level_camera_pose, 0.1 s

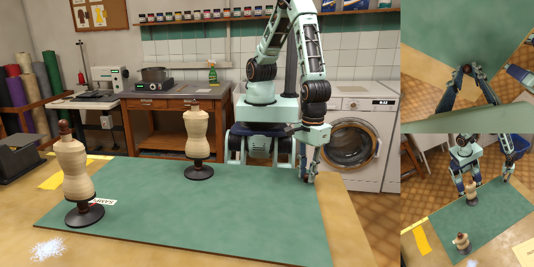R 334 480 823, 0 100 0, -51 0 86, 26. Base. Camera 517, -2 36 93, 100 5 0
R584620456500600500449500586026 B500500500

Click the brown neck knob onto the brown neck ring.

R584620456500600500449500586014
